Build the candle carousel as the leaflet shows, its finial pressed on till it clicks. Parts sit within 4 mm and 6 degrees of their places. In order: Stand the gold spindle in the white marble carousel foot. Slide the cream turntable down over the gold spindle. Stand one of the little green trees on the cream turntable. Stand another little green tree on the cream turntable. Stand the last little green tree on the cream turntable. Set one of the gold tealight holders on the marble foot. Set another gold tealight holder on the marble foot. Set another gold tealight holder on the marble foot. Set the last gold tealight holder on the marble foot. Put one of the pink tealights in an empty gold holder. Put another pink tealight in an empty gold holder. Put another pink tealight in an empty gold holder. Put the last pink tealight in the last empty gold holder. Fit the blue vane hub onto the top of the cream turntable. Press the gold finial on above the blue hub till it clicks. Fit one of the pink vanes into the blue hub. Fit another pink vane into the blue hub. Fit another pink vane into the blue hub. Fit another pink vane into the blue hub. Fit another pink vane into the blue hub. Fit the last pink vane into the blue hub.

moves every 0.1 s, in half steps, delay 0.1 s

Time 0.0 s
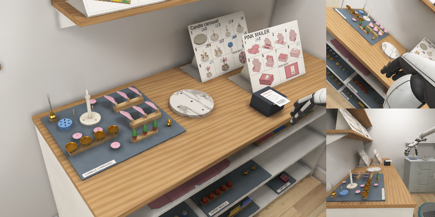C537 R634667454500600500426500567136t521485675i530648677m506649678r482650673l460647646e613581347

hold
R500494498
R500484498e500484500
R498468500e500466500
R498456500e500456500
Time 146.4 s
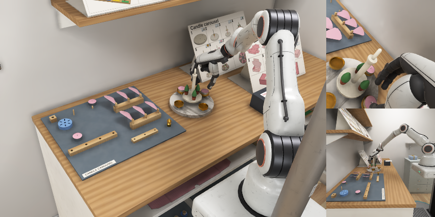C537 R550698575498600501418498557047t521532677i534600678m509600678r486557589l469557581e582586468

R408478529r500500503l501500502
R396478526504500500500r500500503l501500502
R388482521506500497500l500500502
R385484515l500499502
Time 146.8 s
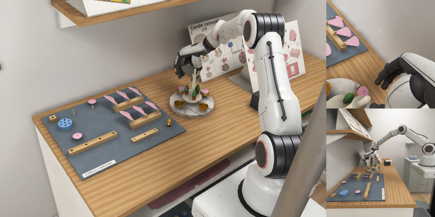C537 R531694581499600502418498557047t521532677i534600678m509600678r486557593l470557583e575589470

R382488507506500499500
R384490501506500499500l501499501
R381492495506500499500
R385494491506500499500
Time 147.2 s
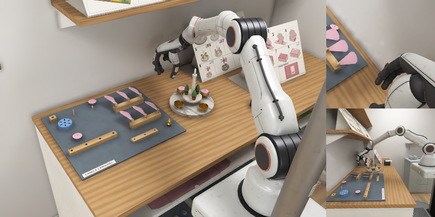C537 R503692583501600505418499557047t521532677i534600678m509600678r486557594l470555585e560595471

R384496483506500499500
R385498477506500499500
R385500471506500499500
R386502469506500499500
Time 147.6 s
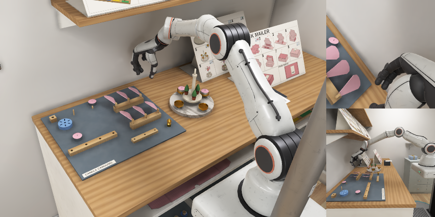C537 R478692579503600507418498557047t521532677i534600678m509600678r486557594l470555585e549600470

R390502464506500499500
R391506458506500499500
R391508452506500499500
R394510448506500499500
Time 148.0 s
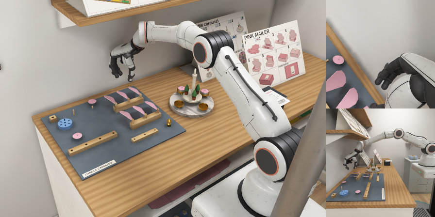C537 R457694573505599510418498557047t521532677i534600678m509600678r486557594l470555585e540604467

R398512444506500499500
R402516441506498499500
R412522440
R424524443504500500500
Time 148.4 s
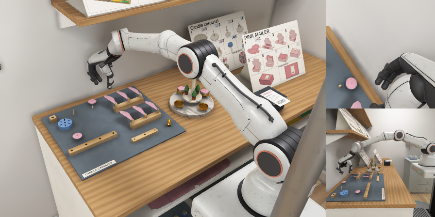C537 R432698560506599513418497557047t521532677i534600678m509600678r486557594l470555585e526611461

R443528451
R464530461
R490532479
R505530491
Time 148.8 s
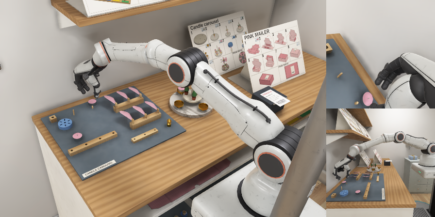C537 R423704552507599514418497557047t521532677i534600678m509600678r486557594l470555585e521614458

R510520499
hold
hold
hold
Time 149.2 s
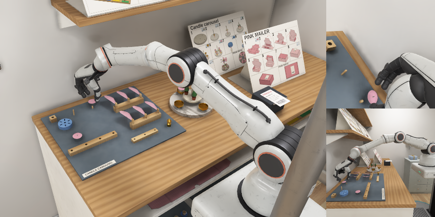C537 R424708551506599515418497557047t521532677i534600678m509600678r486557594l470555585e521614458

R504498500
R504498502
R506498501
R506498501
hold
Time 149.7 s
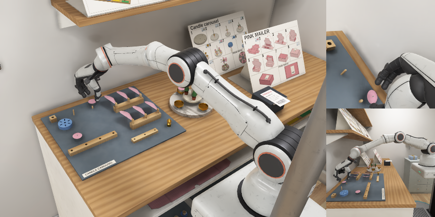C537 R424708552506599514418497557047t521532677i534600678m509600678r486557594l470555585e521614458

hold
R504500498
R502514498502500500500
R502528498
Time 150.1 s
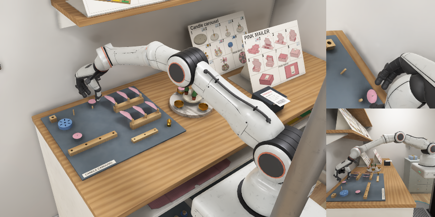C537 R424708552506599515418497557047t521532677i534600678m509600678r486557594l470555585e521615458

R502530498
R502520500
R502508500
hold
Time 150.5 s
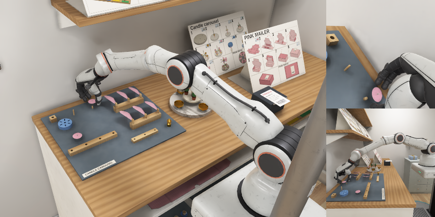C537 R424714552506599515418497557047t521532677i534600678m509600678r486557594l470555585e521617459

hold
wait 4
R500498498
hold
hold
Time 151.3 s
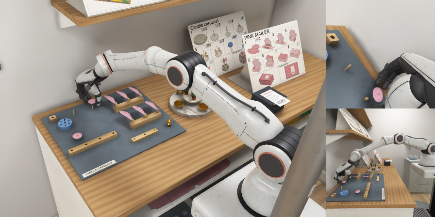C537 R424714552506599515418496557047t521532677i534600678m509600678r486557594l470555585e521618459

R504496500
Rt500503500i500497500m500497500
Rt500505500i500494500m500495500
Rt500505500m500495500
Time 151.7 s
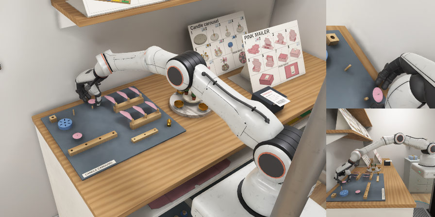C537 R424714552506599515418496557044t521534677i534599678m509599678r486557594l470555585e521617459

Rt500504500i500494500m500495500
Rt500504500i500494500m500495500
Rt500504500i500494500m500495500
Rt500499500i499499500m500495500
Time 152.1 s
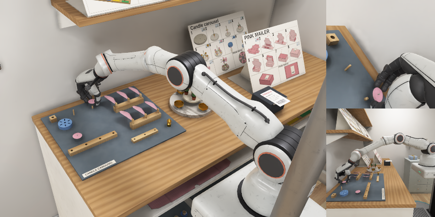C537 R424714552506599515418496557032t521538677i534591679m509592678r486557594l470555585e521617459

Rt500503499i499498499m500499499
Rt501508498i499497499m500498499r500501497l500501497
Rt501511498i500496499r500500496l501500496
R502496500t501508498i500497499m500498499r500500496l501501496
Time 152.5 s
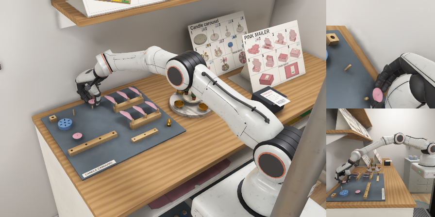C537 R424714552506599515418496557031t521539676i534591678m509592678r486557592l470556583e521617459

R502482500i499496499m500497499r500500496l501501496
R506464497i499495499r500500496
R516444494t500508499r500500496l500501497
R527432491r500501496l500501497
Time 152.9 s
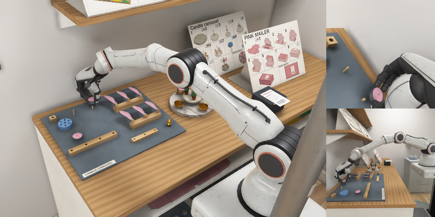C537 R424710552506599515418496557031t521539676i534591678m509592678r486557587l470557578e521615458

R549426485500498500500t501509498m500496498r499501496l500501497
R568426477t501510498i499494498m500495498r499501496l500501497
R588430475498498498500r499501497l500501497
R600440474r500501497
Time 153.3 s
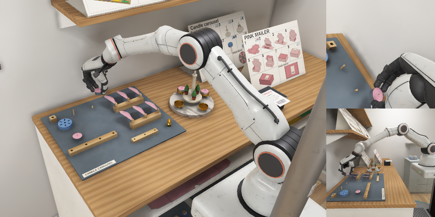C537 R438692547505598517417495556030t521540677i534591678m509591678r486558582l469559574e532591452

R606452476498498498500
R610460477498496498500r500502499
R613470481
R617478485496498496500
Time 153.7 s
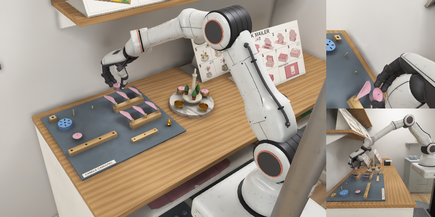C537 R461684542505598517416494554030t521539677i534590678m509591678r486560580l469559573e546575445

R618488491496496496500r499502499
R618496495
R620508498498496498500
R619516503498494498500
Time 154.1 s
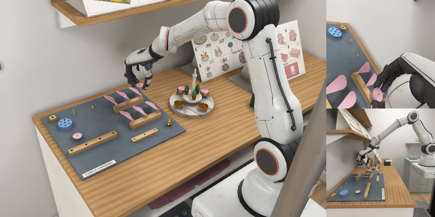C537 R483682540505598517415495553030t521539677i534590678m509591678r485561580l469559573e556568441

R617528509498494498500
R612538513498494498500
R602550518498494498500
R592556521498494498500
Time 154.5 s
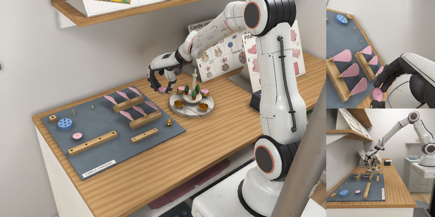C537 R507689542504598517413495548030t521539677i534590678m509591678r485561580l469559573e565565441

R572554519
R556550517500498498500
R538542514
R525532510
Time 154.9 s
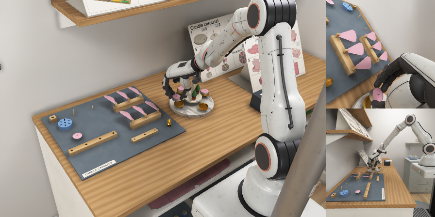C537 R522702547504599516411496546030t521539677i534590678m509591678r485561580l469559573e570571450

R515516505
hold
hold
hold
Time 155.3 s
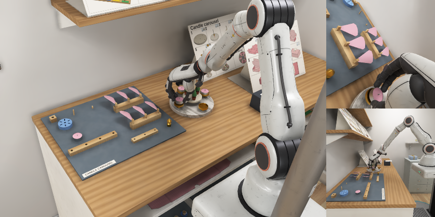C537 R524704548505599516411497546030t521539677i534590678m509591678r485561580l469559573e570572452

hold
hold
R498498498
hold
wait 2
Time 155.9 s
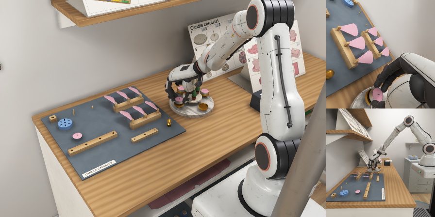C537 R524704548505599516411497546030t521539677i534590678m509591678r485561580l469559573e570572452

R500504498498500498500
R500510500
R500510500498498498500
R502506500
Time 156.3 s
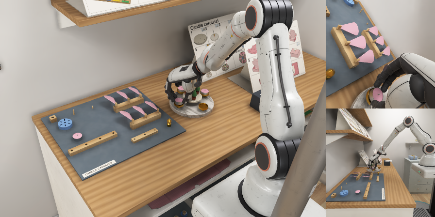C537 R524706548506599515411499545030t521539677i534590678m509591678r485561580l469559573e569573453

R502504500
R502506498
hold
hold
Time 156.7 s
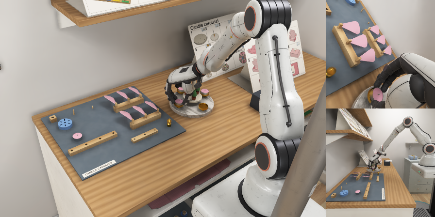C537 R524707548506599514411499545030t521539677i534590678m509591678r485561580l469559573e569573454

hold
R500498498t501508498i500496499m500497499
Rt500503500i500499500m500499500
R500496498t500499500i500501500m500501500
Rt500499500i500501500m500501500
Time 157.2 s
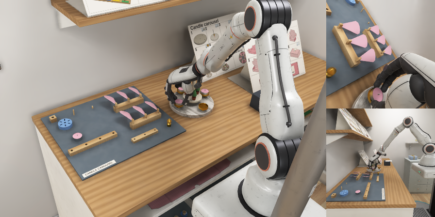C537 R524707548506599515411499545031t521539677i534591678m509592678r485561580l469559573e569573454

R502494498t500498500i500502500m500502500
R502490500t500498500i500503500m500503500
R502478500t500495500i500507500m500506500r500499502l500499502
R500464498i499507500m500506500r500500505l501498505
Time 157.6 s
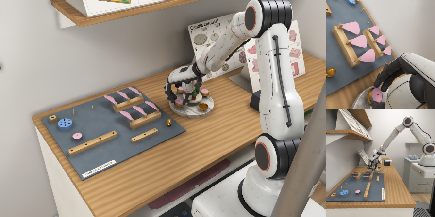C537 R524706548506599515411499545037t521536677i534594678m509595678r485561580l469559573e570572453

R494446499500502500500m500505500r500497508l500498504
R484434498500504500500r500499504l501498507
R461424496498508500500i500501500r501496506l501499506
R439422490496512500500r501497505l501499506
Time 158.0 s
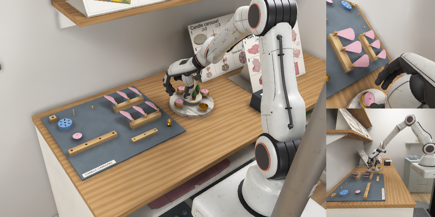C537 R521694548506599515412498547046t521533677i533600678m509601678r486559587l469556580e569568446

R414432484496516502500t501500500l501500503
R399448478496518502500r500500503
R395466470496518502500l500500501
R394478464498520504500r499501502
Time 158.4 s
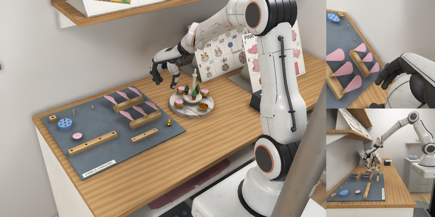C537 R505682545506599511417499556047t521532677i533601678m509601678r487556592l470556584e565566441

R400488462498518504500
R406494459498516504500
R410502459498516504500
R413508454498516504500
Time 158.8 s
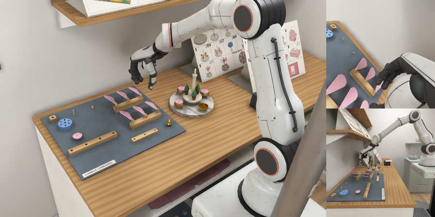C537 R480679537505600508427499568047t521532677i533601678m509601678r486557594l469556585e555566437

R413512450498516504500
R417514448498516504500
R416520444498516504500
R416526440499516506500
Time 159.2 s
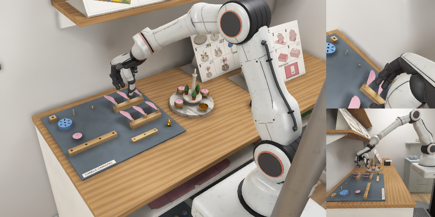C537 R463682527504600506434498575047t521532677i533601678m509601678r486557594l469556585e548568435

R411530434499518506500
R415536430498518504500
R416540426498518504500
R422546425499516506500
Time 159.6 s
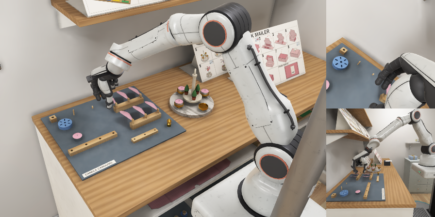C537 R441690512502600503446498584047t521532677i533601678m509601678r486557594l469556585e534575432

R429548429501516506500
R437550436500512504500
R446550443500508502500
R460542460500504502500
